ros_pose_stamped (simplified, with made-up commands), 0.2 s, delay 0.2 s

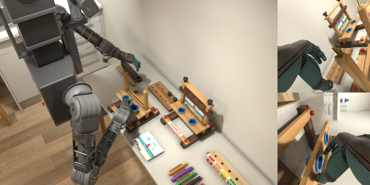R 373 -32 117, 79 4 -61, 0 100 5, 38, tips 14 10 124, 15 82 125, 6 44 71, -10 40 63. L 471 146 240, 24 -10 -97, -73 63 -24, 56, tips 15 -11 124, 24 -82 125, 6 -82 125, -10 -41 66. Base. Camera -114 -946 1366, 34 59 -73, 85 -53 -3
right_pose: {position: {x: 0.3726, y: -0.0321, z: 0.1172}, orientation: {x: 0.010, y: 0.898, z: 0.025, w: 0.438}}
right_gripper: {position: 0.0376}
right_thumb: {thumb_x: 0.0136, thumb_y: 0.0104, thumb_z: 0.1245}
right_index: {index_x: 0.0149, index_y: 0.0821, index_z: 0.1253}
right_middle: {middle_x: 0.0064, middle_y: 0.0439, middle_z: 0.0715}
right_ring: {ring_x: -0.0102, ring_y: 0.0401, ring_z: 0.0633}
left_pose: {position: {x: 0.4707, y: 0.1459, z: 0.2399}, orientation: {x: -0.418, y: 0.899, z: -0.095, w: 0.087}}
left_gripper: {position: 0.0562}
left_thumb: {thumb_x: 0.0149, thumb_y: -0.0112, thumb_z: 0.1240}
left_index: {index_x: 0.0242, index_y: -0.0824, index_z: 0.1255}
left_middle: {middle_x: 0.0062, middle_y: -0.0824, middle_z: 0.1253}
left_ring: {ring_x: -0.0100, ring_y: -0.0407, ring_z: 0.0660}
base: {forward: 0.0000, left: 0.0000, turn_left: 0.000}

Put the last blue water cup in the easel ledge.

right_pose: {position: {x: 0.3726, y: -0.0322, z: 0.1222}, orientation: {x: 0.010, y: 0.899, z: 0.025, w: 0.438}}
right_gripper: {position: 0.0415}
right_thumb: {thumb_x: 0.0153, thumb_y: 0.0064, thumb_z: 0.1240}
right_index: {index_x: 0.0149, index_y: 0.0830, index_z: 0.1253}
right_middle: {middle_x: 0.0064, middle_y: 0.0439, middle_z: 0.0736}
right_ring: {ring_x: -0.0102, ring_y: 0.0402, ring_z: 0.0657}
left_gripper: {position: 0.0567}
left_thumb: {thumb_x: 0.0147, thumb_y: -0.0112, thumb_z: 0.1240}
left_index: {index_x: 0.0242, index_y: -0.0826, index_z: 0.1255}
left_middle: {middle_x: 0.0061, middle_y: -0.0829, middle_z: 0.1253}
left_ring: {ring_x: -0.0100, ring_y: -0.0407, ring_z: 0.0661}
